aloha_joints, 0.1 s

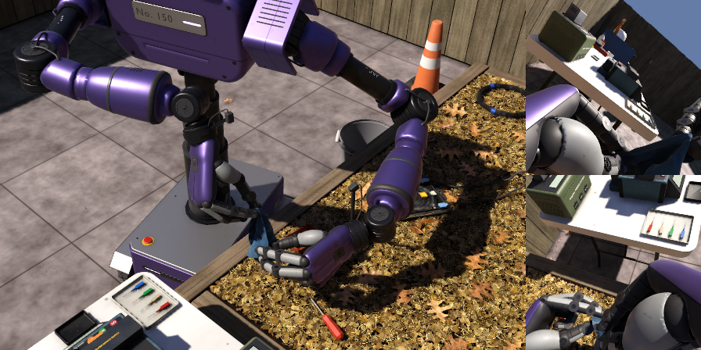R joints 95 -16 -93 86 -108 66 -45, 501 456 861, -38 62 -69, 81 -14 -57, 0, tips 26 70 218, 42 89 220, 11 89 220, -18 75 98, -39 73 89. L joints -32 47 24 107 135 -44 -11, 530 518 745, 17 -95 -26, -98 -17 0, 0, tips 26 -70 218, 42 -89 220, 12 -90 220, -17 -73 99, -39 -73 89. Torso joints 343. Camera 1665 1085 2066, -69 -35 -63, -45 89 0
[-0.559, 0.823, 0.418, 1.868, 2.354, -0.770, -0.192, 0.00, 0.026, -0.070, 0.218, 0.042, -0.089, 0.220, 0.012, -0.090, 0.220, -0.017, -0.073, 0.099, -0.039, -0.073, 0.089, 1.663, -0.271, -1.619, 1.497, -1.884, 1.159, -0.791, 0.00, 0.026, 0.070, 0.218, 0.042, 0.089, 0.220, 0.011, 0.089, 0.220, -0.018, 0.075, 0.098, -0.039, 0.073, 0.089, 0.343]

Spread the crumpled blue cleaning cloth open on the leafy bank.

[-0.560, 0.824, 0.421, 1.866, 2.355, -0.774, -0.192, 0.00, 0.028, -0.091, 0.212, 0.039, -0.080, 0.217, 0.010, -0.080, 0.215, -0.018, -0.075, 0.097, -0.038, -0.073, 0.089, 1.663, -0.271, -1.619, 1.497, -1.884, 1.159, -0.791, 0.00, 0.028, 0.088, 0.211, 0.039, 0.079, 0.216, 0.010, 0.080, 0.215, -0.017, 0.075, 0.098, -0.038, 0.073, 0.089, 0.343]
